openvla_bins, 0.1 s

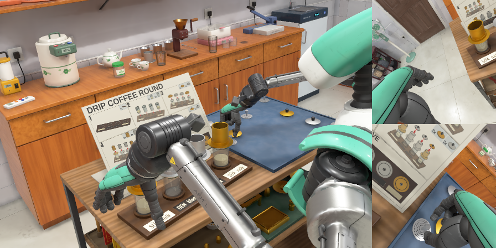R 163 29 1370, 7 90 43, -73 -25 63, 12, tips 15 28 124, 15 66 126, 6 44 74, -10 40 66, -21 39 60. L -92 163 697, 7 90 44, 79 21 -57, 96, tips 15 12 123, 21 -106 124, 4 -106 125, -13 -107 122, -28 -104 102. Base. Camera 685, -7 -90 -43

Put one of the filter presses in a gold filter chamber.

128 130 129 128 128 128 12 128 128 128 128 128 128 128 128 128 128 128 128 128 128 128 128 128 128 128 128 128 255 128 128 128 128 128 128 128 128 128 128 128 128 128 128 128 128 128 128
